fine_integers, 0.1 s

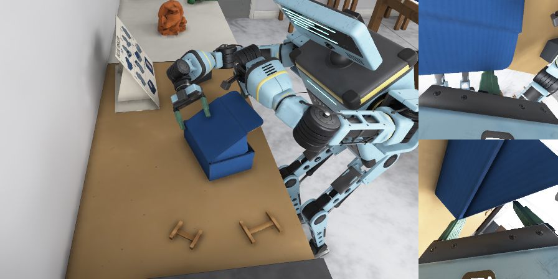R 606 -140 107, -1 85 -53, -72 37 59, 105. L 420 -122 185, -22 -34 -91, 0 -94 35, 0. Base. Camera 941 747 841, -31 -69 -66, -92 38 3
60631,-14040,10665,-9660,22710,12605,10501,42011,-12175,18485,27701,-613,-3061,0,0,0,0

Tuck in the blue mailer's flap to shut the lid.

60458,-14022,10458,-9663,22821,12662,10398,42715,-12122,15488,27721,-425,-2918,38,13,0,-2
